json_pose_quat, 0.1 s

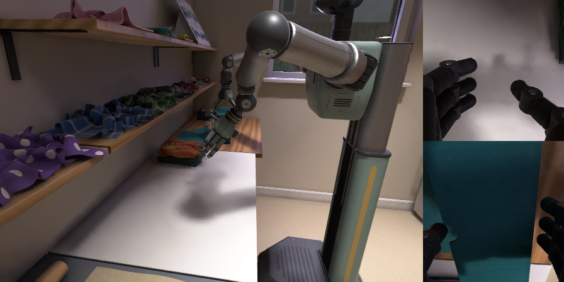R 541 -480 931, 1 0 -100, -99 -15 -1, 103, tips 0 -62 145, 23 58 147, 0 58 146, -23 58 147. L 525 191 931, 59 0 -81, 1 -100 1, 38, tips 0 29 145, 23 -26 147, 0 -27 147, -23 -27 147. Base. Camera 358 1086 1268, 16 -93 -32, -98 -17 2
{"right": {"position": [0.541, -0.480, 0.931], "rotation": [0.004, -0.759, 0.651, -0.002], "gripper": 0.103, "thumb": [0.000, -0.062, 0.145], "index": [0.023, 0.058, 0.147], "middle": [0.000, 0.058, 0.146], "ring": [-0.023, 0.058, 0.147]}, "left": {"position": [0.525, 0.191, 0.931], "rotation": [0.002, 0.951, 0.003, 0.308], "gripper": 0.038, "thumb": [0.000, 0.029, 0.145], "index": [0.023, -0.026, 0.147], "middle": [0.000, -0.027, 0.147], "ring": [-0.023, -0.027, 0.147]}, "base": [0.000, 0.000, 0.000]}

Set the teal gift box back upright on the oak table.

{"right": {"gripper": 0.096, "thumb": [0.000, -0.059, 0.145], "index": [0.023, 0.053, 0.147], "middle": [0.000, 0.053, 0.146], "ring": [-0.023, 0.053, 0.147]}, "left": {"thumb": [0.000, 0.028, 0.145], "middle": [0.000, -0.027, 0.146], "ring": [-0.023, -0.026, 0.147]}}
